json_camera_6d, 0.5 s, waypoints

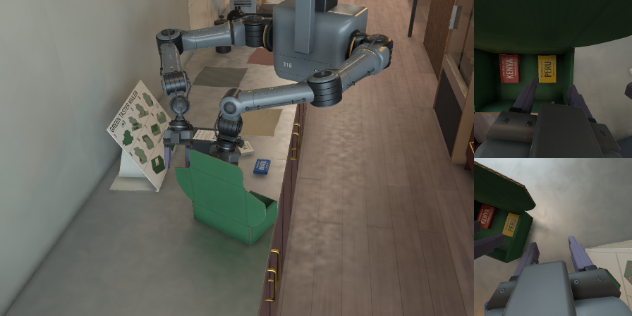R -207 26 1645, -3 100 6, -99 -4 14, 61. L -61 85 1590, -19 93 31, -70 -35 62, 61. Base. Camera 1063, -4 -83 -55
{"right": {"position": [-0.207, 0.026, 1.645], "rotation": [-0.144, 0.056, -0.988, -0.989, -0.043, 0.141], "gripper": 0.061}, "left": {"position": [-0.061, 0.085, 1.590], "rotation": [-0.685, 0.103, -0.722, -0.704, -0.351, 0.618], "gripper": 0.061}, "base": [0.000, 0.000, 0.000]}

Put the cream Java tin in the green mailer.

{"right": {"position": [-0.208, 0.026, 1.646], "rotation": [-0.144, 0.056, -0.988, -0.989, -0.044, 0.142], "gripper": 0.061}, "left": {"position": [-0.036, 0.029, 1.676], "rotation": [-0.945, -0.120, -0.303, -0.207, -0.498, 0.842], "gripper": 0.076}, "base": [0.000, 0.000, 0.000]}
